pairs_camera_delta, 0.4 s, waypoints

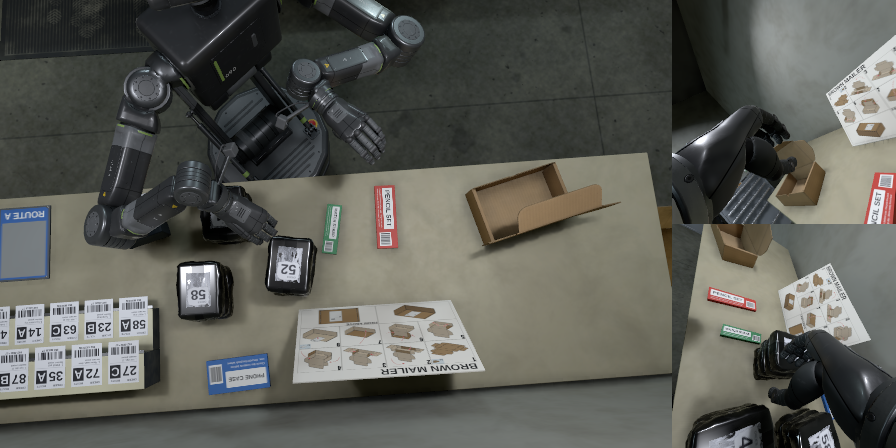R -185 -12 1129, 0 15 99, 87 49 -8, 50, tips 15 14 124, 21 79 126, 4 79 125, -12 79 121, -27 82 109. L 72 -158 1091, 61 56 56, -37 -43 83, 30, tips 15 -25 124, 21 -69 125, 4 -70 125, -13 -70 122, -27 -71 109. Base. Camera 1339, 0 -15 -99

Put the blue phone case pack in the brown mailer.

R: position x=+1 y=+0 z=+0 grip=-1 thumb thumb_x=+0 thumb_y=+0 thumb_z=+0 index index_x=+0 index_y=+0 index_z=+0 middle middle_x=+0 middle_y=+1 middle_z=+0 ring ring_x=+0 ring_y=+0 ring_z=+0 little little_x=+0 little_y=-1 little_z=+0 | L: position x=+1 y=+0 z=+0 grip=+1 thumb thumb_x=+0 thumb_y=+0 thumb_z=+0 index index_x=+0 index_y=+0 index_z=+0 middle middle_x=+0 middle_y=+0 middle_z=+0 ring ring_x=+0 ring_y=+0 ring_z=+0 little little_x=+0 little_y=+0 little_z=+0 | base forward=-6 left=-20 turn_left=+1.0
